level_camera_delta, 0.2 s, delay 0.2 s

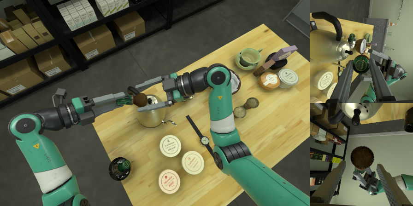R -48 465 199, -89 45 -8, 11 5 -99, 70. L -114 464 191, 79 41 46, 25 -89 37, 33. Base. Head -26 69. Camera 736, 0 93 36, 100 0 0

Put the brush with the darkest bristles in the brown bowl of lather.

R560490518549485493500 L456498511520503531484 B500500500 E501500
